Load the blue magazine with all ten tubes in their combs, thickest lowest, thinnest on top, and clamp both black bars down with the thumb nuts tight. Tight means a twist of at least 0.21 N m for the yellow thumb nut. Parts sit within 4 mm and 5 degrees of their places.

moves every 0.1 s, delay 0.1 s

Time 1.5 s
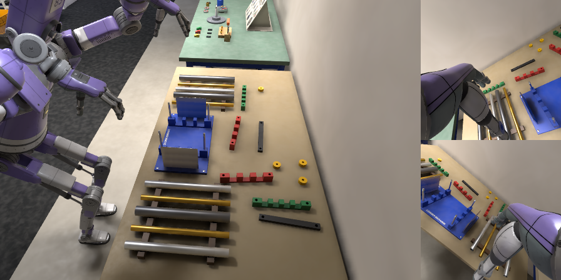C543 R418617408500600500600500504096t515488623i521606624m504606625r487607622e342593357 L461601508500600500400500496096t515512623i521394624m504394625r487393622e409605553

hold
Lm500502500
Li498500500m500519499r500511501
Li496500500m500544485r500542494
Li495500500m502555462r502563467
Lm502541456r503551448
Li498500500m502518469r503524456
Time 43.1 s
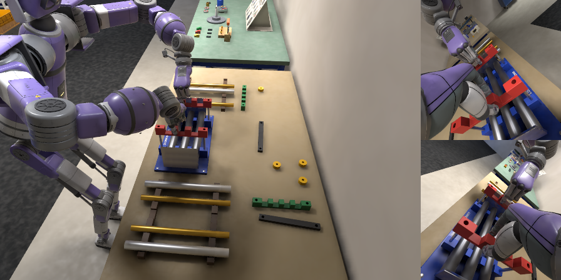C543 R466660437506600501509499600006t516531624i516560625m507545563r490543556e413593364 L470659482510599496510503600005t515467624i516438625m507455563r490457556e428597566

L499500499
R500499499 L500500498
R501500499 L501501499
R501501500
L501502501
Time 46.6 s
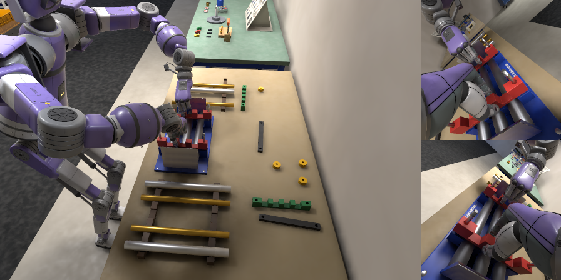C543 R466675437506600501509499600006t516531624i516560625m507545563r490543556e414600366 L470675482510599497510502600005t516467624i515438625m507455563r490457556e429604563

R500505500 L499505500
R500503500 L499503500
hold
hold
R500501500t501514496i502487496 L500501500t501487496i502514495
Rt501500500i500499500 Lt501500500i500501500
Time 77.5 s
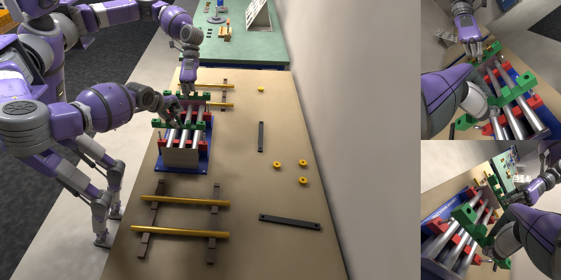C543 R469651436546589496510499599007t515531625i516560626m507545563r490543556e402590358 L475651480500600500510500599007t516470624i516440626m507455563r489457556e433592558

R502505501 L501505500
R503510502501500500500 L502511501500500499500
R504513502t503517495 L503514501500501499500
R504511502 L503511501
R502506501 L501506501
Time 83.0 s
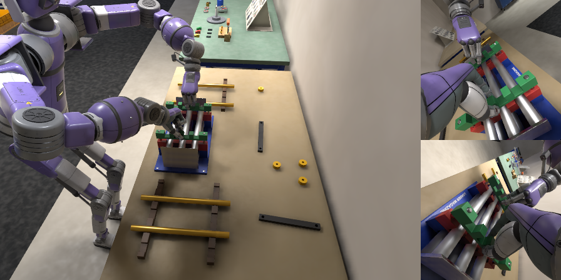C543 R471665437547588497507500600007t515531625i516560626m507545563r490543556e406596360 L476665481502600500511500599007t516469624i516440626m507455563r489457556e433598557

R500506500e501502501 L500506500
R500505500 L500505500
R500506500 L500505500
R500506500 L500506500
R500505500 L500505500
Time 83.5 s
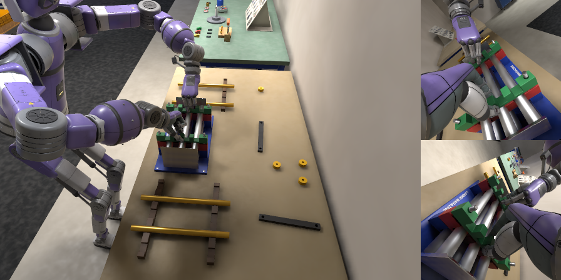C543 R471668437547588497507500600007t515531625i516560626m507545563r490543556e406597361 L476668481502600500511500599007t516469624i516440626m507455563r489457556e433600557

R500503500 L500503500
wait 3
R500501500t501513496i502486495 L500501500t500487496i501513496
Rt500505499i501495499 Lt500495499i500505499
Rt500499500i500501500 Lt500501500i500499500
R500499500t500499500 L500499500
R500491500t501498500i500502500 L501491500500499501500t500502500i500498500
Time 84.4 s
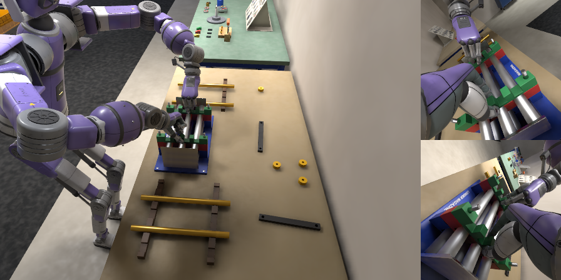C543 R471669437547588497507500600009t515529625i516561626m507545563r490543556e406598361 L476669481502600500511500599009t516471625i516439626m507455563r489457556e433601556

R500479499500503500500i500502500 L501479501500497501500t500502500i500498500
R501464494500511501500t500496500i499506500m500500501r500500501 L501464505500490500500t500505500i500494500m500500501r500500501
R501457489501519503500t499499500i499503500m500498503r500498504 L502458509500481500500t500502500i500497500m500502503r500501504e489471518
R503466484502531505500t499495499i499506499m500498505r500499505e491495493 L504466514500469500500t500504500i500494500m500501503r500501505
R504484479502539506500t500498499i500504499m500499507r500499505 L505484517500461500500t499501500m500502508r501501505
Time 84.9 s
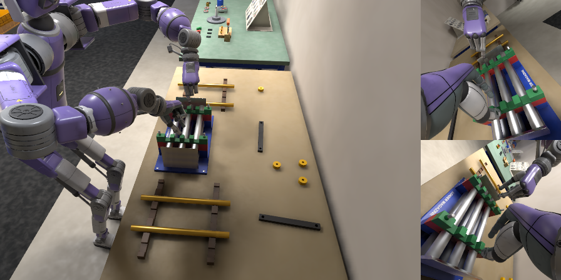C543 R472653433542590488528500596014t515526625i515566626m507544565r490542558e403593358 L477653484502600501489500599015t516475625i516434626m507456565r489458558e430592561

R505496477503541506500m500500506r500499506 L506497517500459500500m500500508r501501505
R505504477504540504500i500501500m500500503 L506505516500461501500i499499500r500501505
R505510478504539504500m500500502 L505510516499462501500m500500502r500501504
R505513477505540503500m500500502r500500502 L506512517500460500500m500500502
R505514476505541503500r500500501e508508506 L507512517500458500500
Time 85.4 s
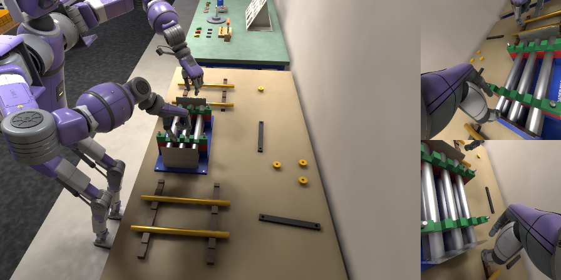C543 R473654420517594472586500551018t515524624i515570625m507543571r490540565e403597358 L480654493500600501425499566018t515476625i515430626m507457573r490460566e424583569

R505515473506544502500m500500502e510509509 L507514518500455500500
R505515472507546501500e510510509 L507515520500453499500
R504516470507548499500m499501502e509511509 L508515521500452499500
R503516470506548498500e509512510 L508515520500452500500
R503516470506548497500e509511510 L507516520501452500500
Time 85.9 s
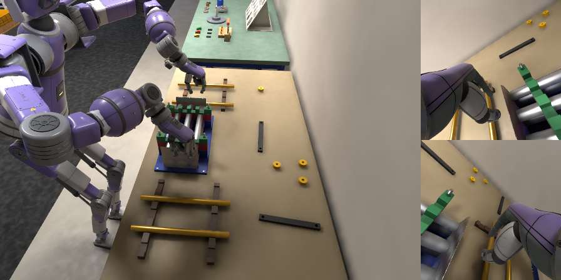C543 R475662405494598481594499467018t515524624i515570625m506543574r490540566e407602362 L484662504500600500401500485018t515476625i515430626m507457574r490460566e427588566

R503518470506548496500e509510510 L507517520501451500500
R503517470505547495500e509510511 L507516520501452500500
R502516470504548494500e510510512 L506516521501451501500
R501515473502545494500e509512512 L505515519500455501500
R501513476501540495500 L505514517500459501500
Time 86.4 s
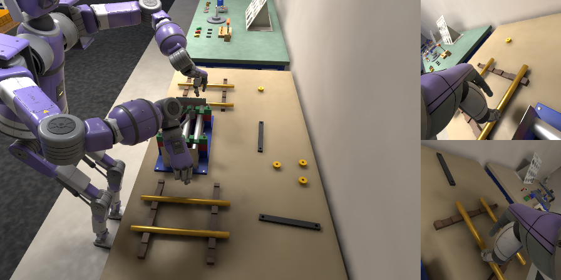C543 R476671389495600498532500405018t515524624i515570625m506544574r490540566e412607367 L488670515500600500451500413018t515476625i515430626m507457574r490460566e435595553

R501510482500530496500 L504509513501469500500
R500507488499520497500 L502507508501480500500
R500503494499510498500 L501503504501490500500
R500500499500503499500 L500501501
R500500500
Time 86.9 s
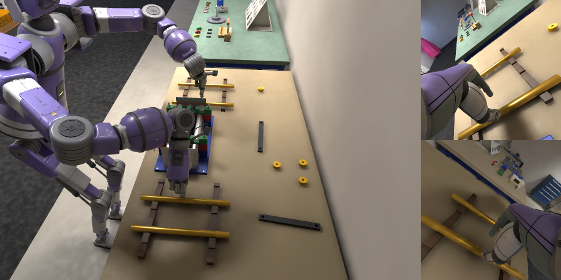C543 R477674382500600499491500400018t515524624i515570625m506544574r490540566e414612372 L489674520500600500491500400018t515476625i515430626m507457574r490460566e438601546

hold
hold
hold
L500509500
L500518500
L500525500
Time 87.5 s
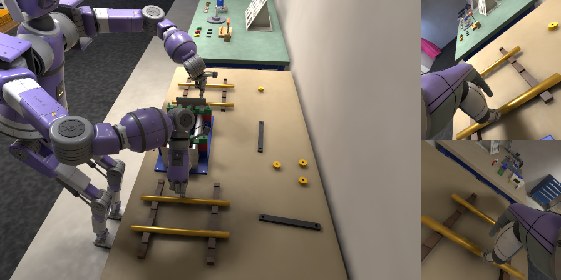C543 R477674382500600500491500400018t515524624i515570625m506544574r490540566e414612372 L489677520500600500490500400018t515476625i515430626m507457574r490460566e438602545

L501526500499500500500t500497500i500505500
L501524500t500494500i500507500
L500518500i500507500
L499510500t500495500i501508500
L500503500t500495500i501507500
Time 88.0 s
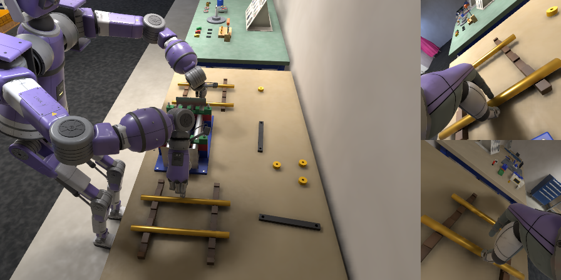C543 R477674382500600500491500400018t515524624i515570625m506544574r490540566e414612372 L489689520500600500490500400009t515471625i515436626m507457574r490460566e438610543

Lt500495500
L500501499t500496499i501506498
Lt501490497i502512496m500500497r500500498
L500500500t502485494i503518493r500500497
L500491500t502484494m500500497
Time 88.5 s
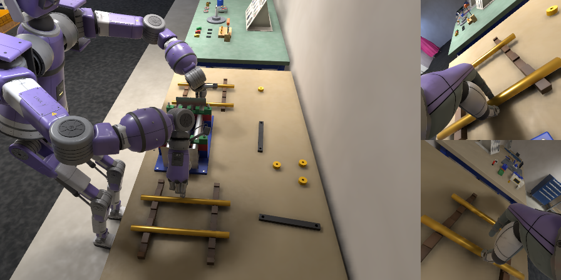C543 R477674382500600500491500400018t515524624i515570625m506544574r490540566e414612372 L489689520500600500490500400006t515469625i516440626m507457573r490460565e438610542

L500479499t502483495i503518494m500500497r500500497
L500462497500502500500m500500497r500500497e501477508
L500449493500505500500m500500497e501470509
L500445484500512500500m500500497r500500497e501469506
L499445473500519501500e502470500
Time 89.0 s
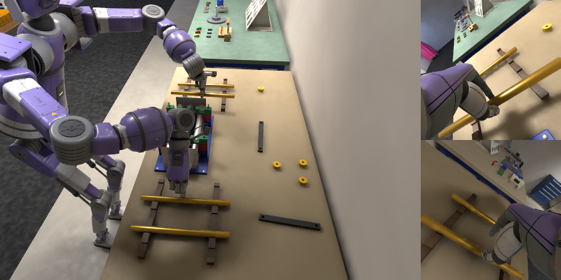C543 R477674382500600500491500400018t515524624i515570625m506544574r490540566e414612372 L489671518500600499484500401005t515469625i516441626m507456568r490460561e438602546

L498455462501527501500m500500497r500499497e502473495
L498469455501532500500
L499483452500534500500m500500497r500499498
L499492452499535500500
L499498453500534500500e504495488
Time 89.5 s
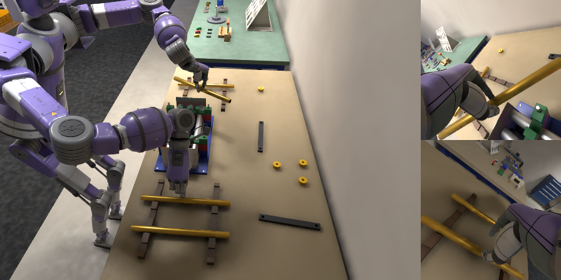C543 R477674382500600500491500400018t515524624i515570625m506544574r490540566e414612372 L489654495500600500434500425005t515469625i516441626m507456564r490459557e440590543

L498501452500534500500m500499499r500499499e504496486
L498502453499534500500e504499486
L499502452499535500500e503499488
L498503456499532500500e503502488
L499501461499528500500e502501490
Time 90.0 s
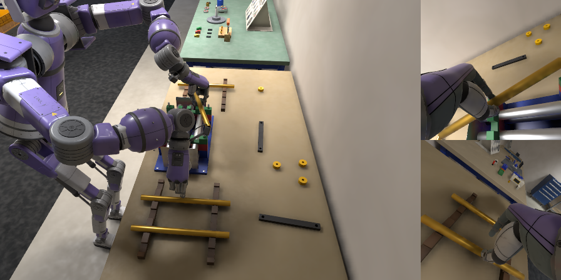C543 R477674382500600500491500400018t515524624i515570625m506544574r490540566e414612372 L488654469500600501402500480006t515469625i516441626m507455563r490458556e442588535

L499501471499522500500
L500501481499514500500
L500501491499506500500
hold
hold
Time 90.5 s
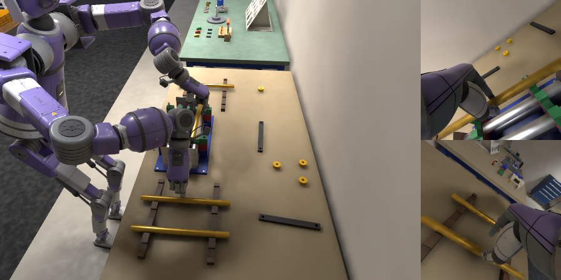C543 R477674382500600500491500400018t515524624i515570625m506544574r490540566e414612372 L487655457500600501400500509006t515469625i516441626m507455563r490458556e443589531

L500499500500500500500
hold
R500505500 L501503500
R500513500 L502511500501499500500
R500521500 L501517500501498500500
R500526500 L501520500
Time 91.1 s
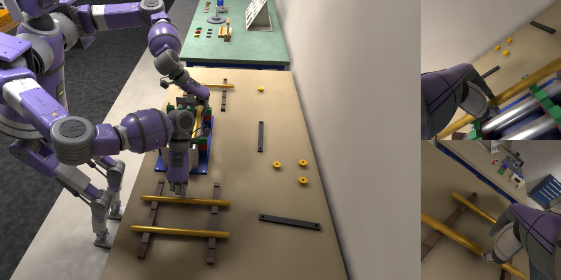C543 R477677382500600500491500400018t515524624i515570625m506544574r490540566e414613372 L487657458500600501400500509006t515469625i516441626m507455563r490458556e443591530

R499526500t500504500i500495500 L500518500
R499522500 L500512500t503482494r500499500
R500513500i500495500 L500506500e501500497
R500506500t500503501i500495500e502500501 L500505500501500500500
Ri500495500 L500503500
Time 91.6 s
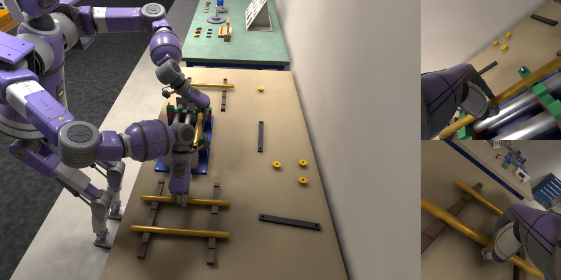C543 R477689382500600500491500400012t515527624i515566626m506544574r490540566e414619375 L488666458500600502400500507006t516469625i516441626m507455563r490457556e443595529

Rt499503500i500494500
R500501500t500505500i501494500
Rt500506500i500499500 L500500500
Rt500505499i501495498m500500499
Rt501510497i502489496m500500497r500500498
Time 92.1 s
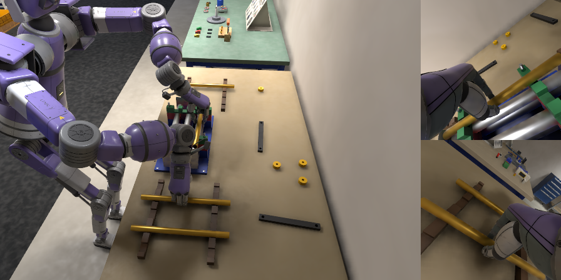C543 R477689382500600500491500400007t515530625i516561626m506544575r490540566e415619375 L488667458500600502400500507006t516469625i516441626m507455563r490457556e443595528

Rt502515495i503483494r500500497
Rt501516494m500500497
Rt501517494i502483494m500500497r500500497
Rt501516495m500500497r500500497
R500499500m500500497
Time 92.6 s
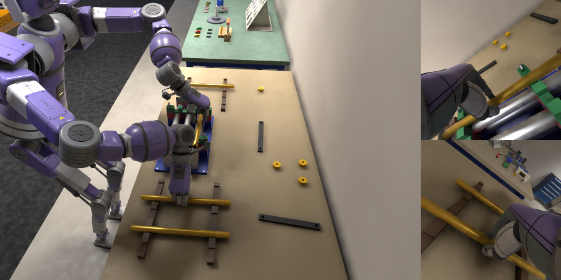C543 R477690382500600500491500400005t515532624i516560625m506544571r490540563e415619375 L488667458500600502400500507006t516469625i516441626m507455563r490457556e443595528

R500498500m500500497r500500497
hold
Rm500500497r500501497
hold
Rm500500497r500501498
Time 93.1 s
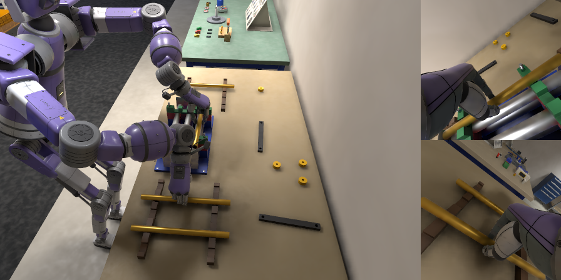C543 R477689382500600500491500400006t515531624i516559625m506544567r490541558e415619375 L488667458500600502400500507006t516469625i516441626m507455563r490457556e443595528

hold
Rm500501497r500501499 L499499500
hold
L499501500
L499503500
hold
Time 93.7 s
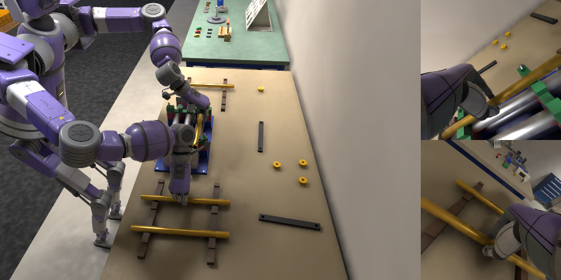C543 R477689382500600500491500400006t515531624i516559625m506546562r490542556e415619375 L488667458500600502400500507006t516469625i516440626m507455563r490457556e443595528

hold
L500499500
hold
hold
L500501500
L500504500t502487496i501513495
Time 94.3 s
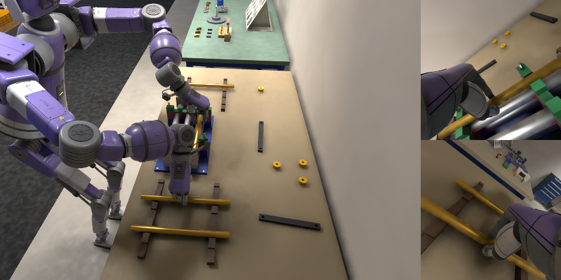C543 R477689382500600500491500400006t515531624i516559625m506546562r490542556e415619375 L487668458500600502400500507006t516469625i516440626m507455563r490457556e443596528

Lt501496499i501505499
R500498500 L500501500t500501500i500499500
R500491500 Lt500501500
R500481501 L499498501t500501500i500498500
R501469503500498500500 L499490501500499500500t500502500i500498500
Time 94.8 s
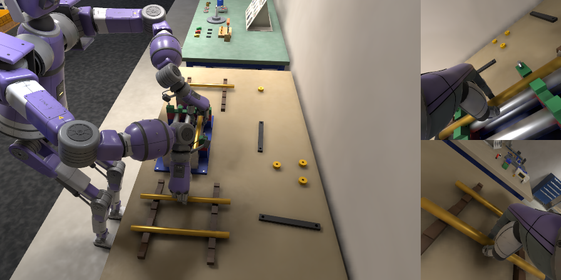C543 R477687382500600500491500400006t515531624i516560625m506546562r490542556e415618375 L487669458500600502400500507009t515471625i516439626m507455563r490457556e443596528

R500457506500496500500 L500480504500498500500t500505500i499494499m500500502r500501502
R500450513500492500500e501477492 L501469515500494500500t500503500m500502504r500501505
R500449522500487501500e503475495 L501464528500488500500t500499500i499498499m500501507r500501505
R501455535500481501500t503517495r500501500e505476500 L502472544500482500500t500502500i500496500m500500504r500501505e493482527
R501464544500475500500e507475504 L503486557500476500500i500497500m499500503r500501505e491489533
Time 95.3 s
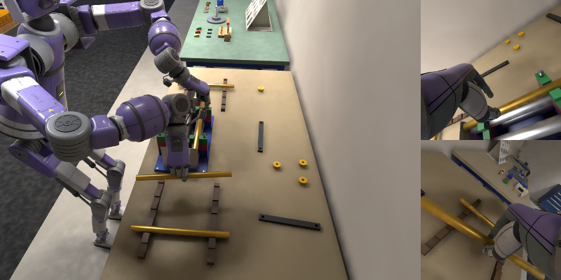C543 R477663389501600500507500400006t515531624i516560625m506546562r490542556e415608371 L488654466500600502400500494013t515473625i515433625m507457568r490458561e442590534

R501475551500470500500e509480507 L504500563499473500500m499500502r500501504e489498533
R501486552500469501500e509489510 L503510563500473501500r500501503e489505530
R502494553500469501500e510495512 L504515562500474501500m500500502e489508527
R502498553501469500500e510498513 L504517561500474500500m500500502e489508525
R501501553501469500500e510500513 L503518562501474500500m500500502e487509523
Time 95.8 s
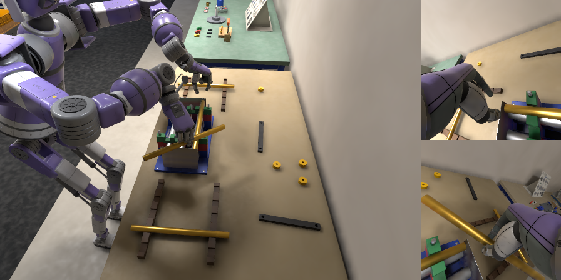C543 R478653418500600499560499420006t516531625i516560625m506546562r490543556e420599375 L490657500499600500415499447018t515476625i515430626m506457571r490460566e436589551

R501501553501469500500e509499515 L503516561501474500500m500500502e488509521
R501502553501469500500 L503517561500474500500m500500502e488509519
R501503551501470500500 L503517561500474500500e489509517
R501502548501472500500 L503517561500474500500e490510514
R501501541501475499500t501517494e507506514 L504516560501474499500e491509510
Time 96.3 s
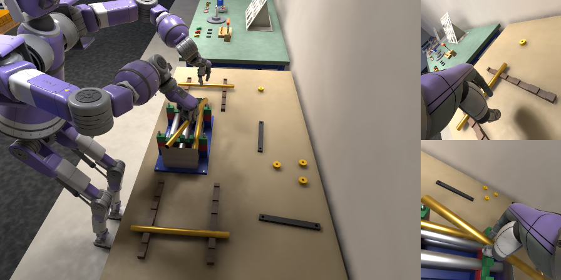C543 R478655446500600500594500466006t516531625i516560625m506546562r490543556e425600384 L492667534499600499451499413018t515476625i515430626m506457574r490460566e430594563

R501501531501481499500 L503516558501475499500e494509507
R501502518501489500500 L502515549500479500500e497509504
R501499509501495500500 L502510538500484500500
L501506524501490500500
R500498500 L501502511
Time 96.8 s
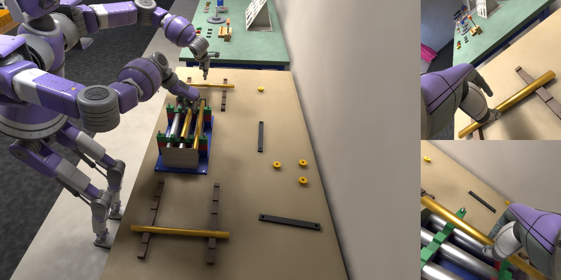C543 R479655459500600501600500491006t516531624i516560625m506546562r490543556e428601389 L493674560499600499488499401018t515476625i515430626m506457574r490460566e427599566

hold
R500500500500500500500 L500500499500500499500
hold
hold
R500507500499498500500 L500508500
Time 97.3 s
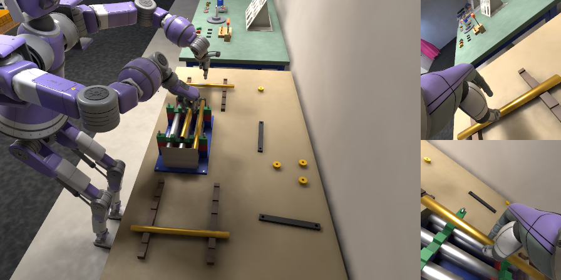C543 R479655459500600501600500491006t516531624i516560625m506546562r490543556e428601389 L493674562500600500490500400018t515476625i515430626m506457574r490460566e427599566

R499515500499497500500t501516495 L500517500
R499520500 L500525500
R500520499500499500500 L500527500t500496500i500503500
R500515500 L500525500t500494500i500506500
R499509500 L500518499t500494500
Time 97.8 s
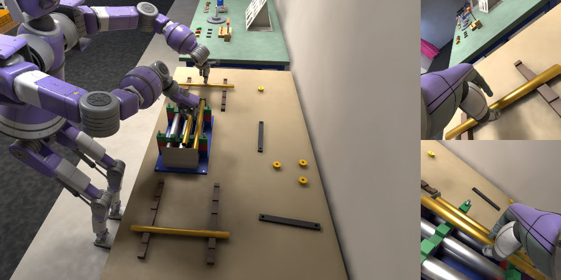C543 R479664458500600500600500494006t516531624i516560625m506546562r490543556e427606389 L493685562500600500490500400015t515474625i515431626m506457574r490460566e428604564

R500506500 L500509499t500495500i500506500
R500505500 L500504500t500495500i500506500
R500503500 Lt500495500i501506500
Lt500498499i500503499
Lt500493497i501508497m500499499r500500499
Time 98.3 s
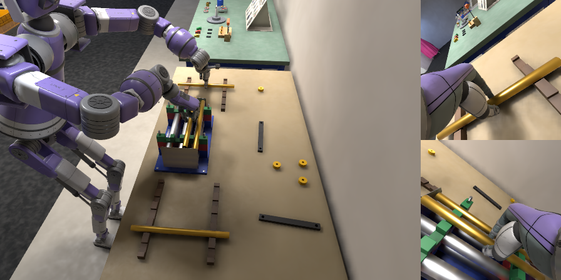C543 R479666459501600500600499494006t516531624i516560625m506546562r490543556e427608389 L493689562500600500490500400006t515468625i516438626m506457574r490460566e428607562

Lt501487495i502513495m500500497r500500497
Lt502483495i503516495
Lm500500497r500500497
Li502515495m500500497r500500497
Lt501485495m500500497
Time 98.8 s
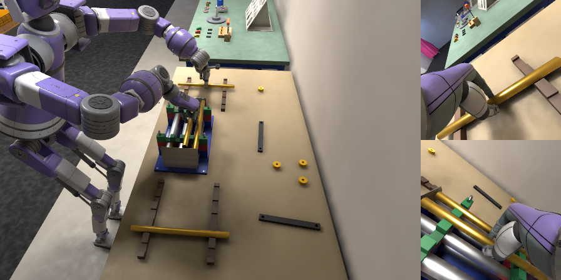C543 R479667459500600500600500494006t516531624i516560625m506546562r490543556e427608389 L493689562500600500490500400004t516467624i516439626m506456571r490460562e428607562

L500498500m500500497r500500497
R500503500 L500490500e500492502
R500506500t500512497i502488496 L500479500m500500497r500499497e499486505
R500505500t500504499i501496499 L499465497500501500500e496481509
R499504499t500499500i500501500 L497453492500503501500m500500497r500499498e493477512
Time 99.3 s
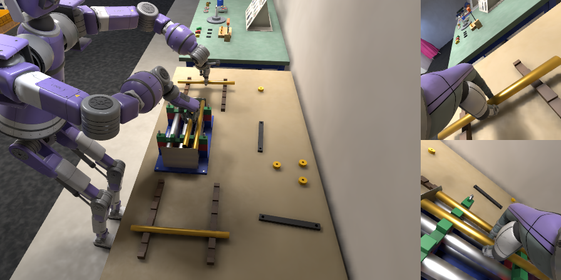C543 R479668459500600500600500494007t515531624i516559625m506546562r490543556e427608390 L493683562500600500490500400005t515467624i515439626m506456566r490459558e428604564

Ri499502500 L496445483500508501500e493474512
R500498500t500498500i499502500 L494447473500512500500e494476509
R500489499t500498500i499503500 L491456461500517500500m500499498r500499499e496481505
R500479496499501500500t501497500i500504500e501485497 L489466450500522501500e500483500
R499469485499506500500t500498500i500504500m500500502r500499502e499480491 L487479443500525501500e504488495
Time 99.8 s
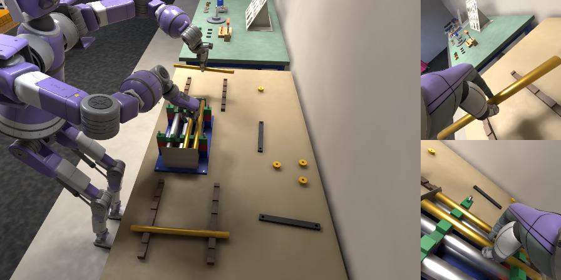C543 R479666458500600500600500494011t515528625i515563626m506546562r490543556e427608389 L490657547500600500468500405005t515467624i515439626m506456563r490458556e424592569

R499463473500512500500t500500499m500497504r500498506e495479484 L486489440500526500500e507493490
R498472457501519501500t500497500i500505500m500498508r500497507e489486477 L485497438500527500500e511497487
R498486443500525501500m500499504r500498506e485492473 L486499437500527500500e513497483
R497500437500528500500t500497500m500500503r500499504e482499472 L486502437500527501500e515498480
R497509438500528500500m500500502e482504475 L486501439500526501500e515499478
